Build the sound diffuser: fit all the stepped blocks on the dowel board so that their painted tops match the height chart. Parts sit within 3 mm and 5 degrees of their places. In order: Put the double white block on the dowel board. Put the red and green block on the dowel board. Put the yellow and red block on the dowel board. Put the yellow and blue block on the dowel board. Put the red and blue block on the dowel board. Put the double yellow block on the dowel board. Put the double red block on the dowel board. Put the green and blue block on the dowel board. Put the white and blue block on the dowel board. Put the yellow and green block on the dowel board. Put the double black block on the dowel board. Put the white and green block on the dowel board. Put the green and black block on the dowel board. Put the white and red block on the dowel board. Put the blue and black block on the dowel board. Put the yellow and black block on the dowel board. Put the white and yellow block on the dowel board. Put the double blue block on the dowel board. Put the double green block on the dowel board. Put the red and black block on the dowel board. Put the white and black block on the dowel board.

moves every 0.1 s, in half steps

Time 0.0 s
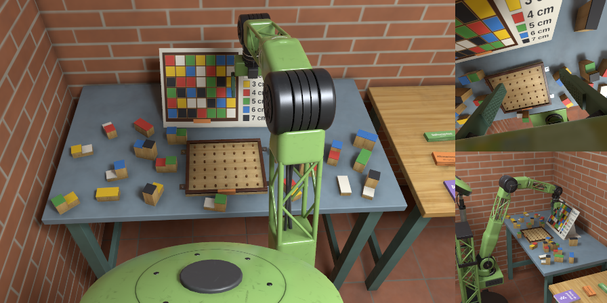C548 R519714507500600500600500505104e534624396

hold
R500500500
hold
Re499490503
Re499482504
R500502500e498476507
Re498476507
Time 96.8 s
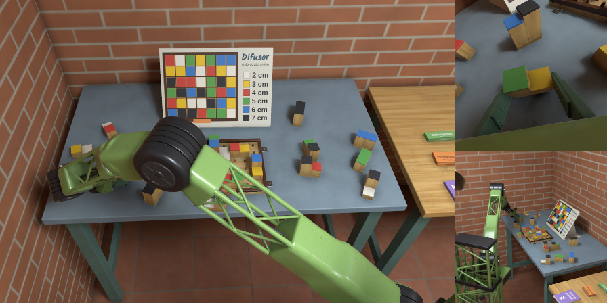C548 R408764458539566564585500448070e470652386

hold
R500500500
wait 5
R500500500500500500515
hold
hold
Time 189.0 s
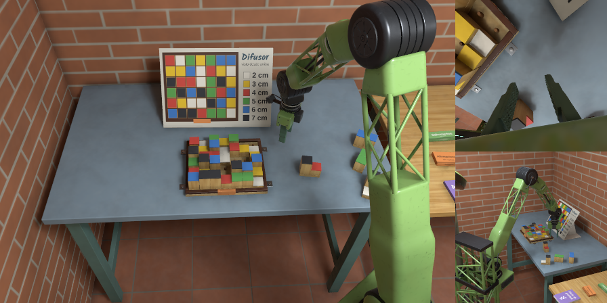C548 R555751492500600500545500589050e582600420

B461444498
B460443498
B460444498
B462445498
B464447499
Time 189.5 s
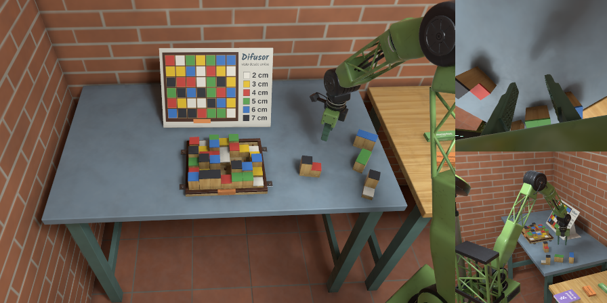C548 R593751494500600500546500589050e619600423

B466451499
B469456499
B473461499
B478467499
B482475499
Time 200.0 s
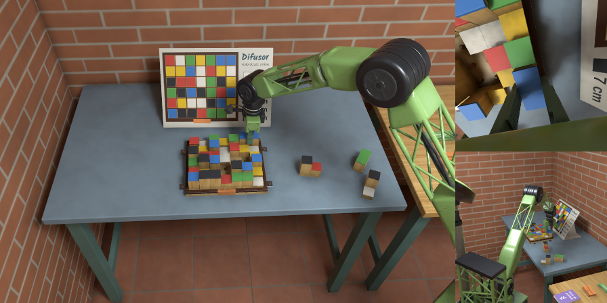C548 R519757493497600499495500600034e592630428

hold
hold
hold
hold
R503478501501500496500
R508454499502498493500
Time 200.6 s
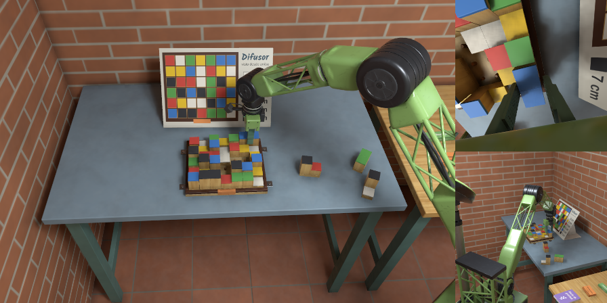C548 R520754494499600500495500600042e592630427

R537442491501490496500
R573448485499480498503
R603466480500472500500
R617486472500468500503
R624500472499466498500
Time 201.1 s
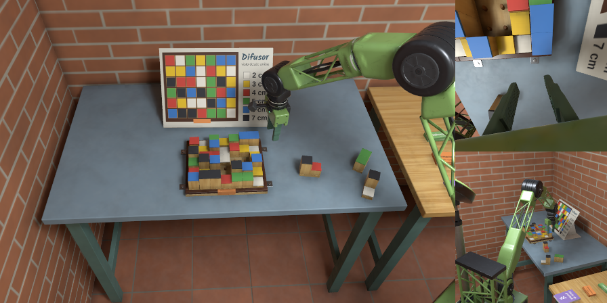C548 R543746488500600500472500596047e606616421

R626500474499466498500
R626502474499466498500
R626502472500466500503
R626502472500466500500
R626502474499466498500
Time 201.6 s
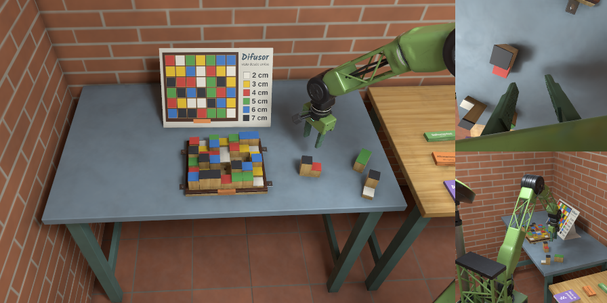C548 R577746480499600500443499582050e626603415

R626502474499464498500
R626504472499464498500
R624502472499466498500
R618504474499468498500
R604512477499472498500
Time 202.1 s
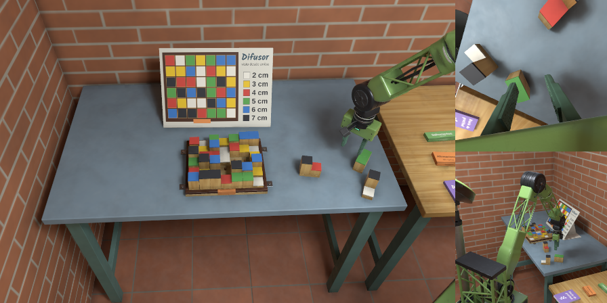C548 R610747473500600500420500561050e644595409

R585520482499478498500
R550530491499486498500
R518532498
R502522499
R500508500
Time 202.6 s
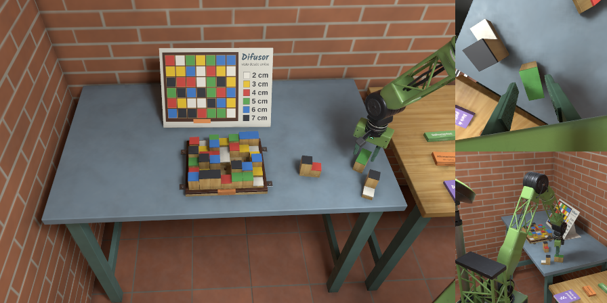C548 R619754470500600500416500553050e648595412

hold
hold
R497522499
R497542499
R498546501
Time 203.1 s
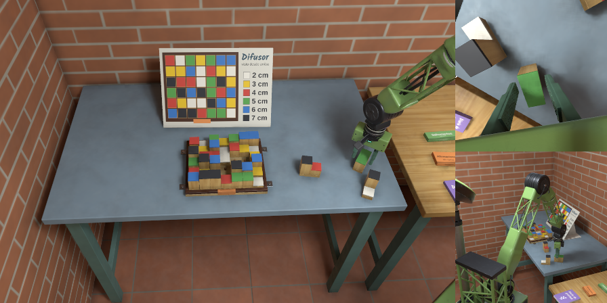C548 R618759471501600500416501554050e646597415

R502534499
R500520500
hold
hold
R502500499501500502460
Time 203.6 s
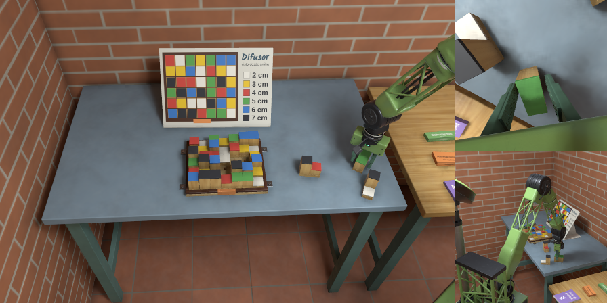C548 R618763471500600500416500554050e644599419

R500500500500500500460
R500500500500500500460
R498500501500500500460
R500500500500500500490
R500500500500500500490
R500500500500500500490
hold
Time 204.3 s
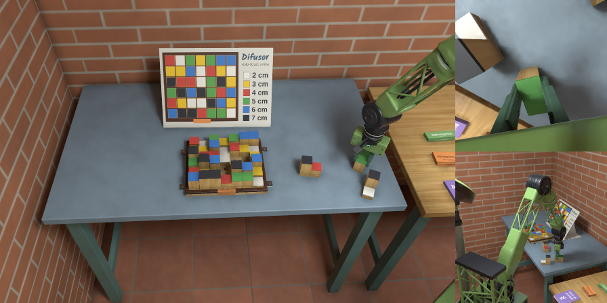C548 R618763471500600500416500554034e644599419

hold
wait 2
R500474500
R500444500
R501406497
R491390499500498500500
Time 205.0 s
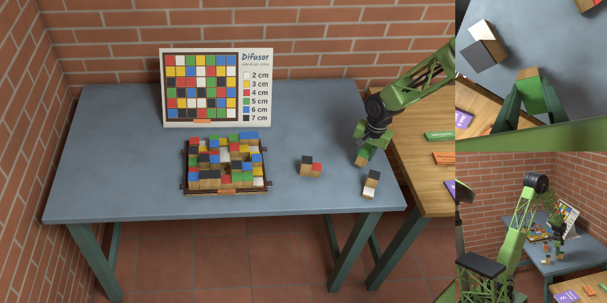C548 R618755470500600500416500554034e649594410

R448412497500492500500
R398452497500484500500
R368482497500480500500
R365488494500478500500
R365494495498478501500
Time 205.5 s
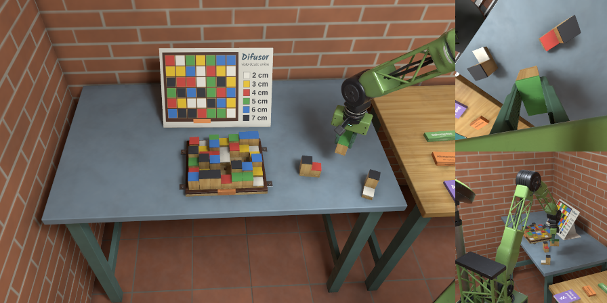C548 R593738470501600500409501541034e640593402

R365496495499478503500
R366494493501478502500
R365492494501480502500
R363494494501480502500
R365494494501478502500
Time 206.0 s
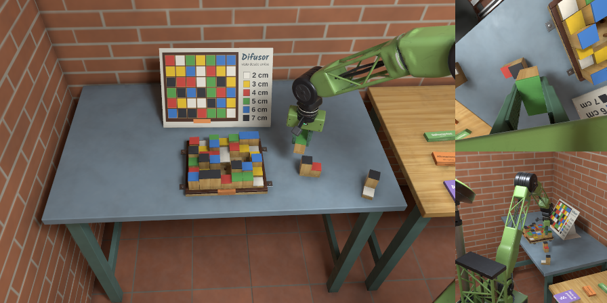C548 R561736469501600500403501525034e621601404

R365494494500478500500
R365494495498478501500
R365496495499480503500
R370498496501480502500
R384508495501482502500
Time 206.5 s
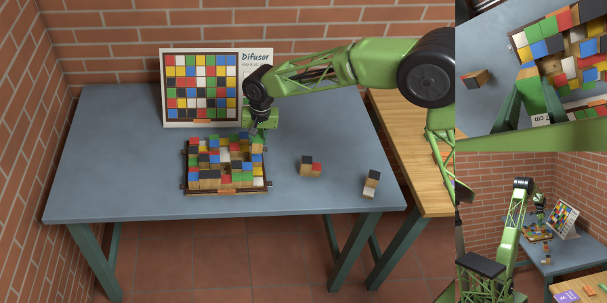C548 R521734468501600500400501503034e600613407

R406518496501484502500
R444528498
R475532500501496502500
R494522502
R500508500
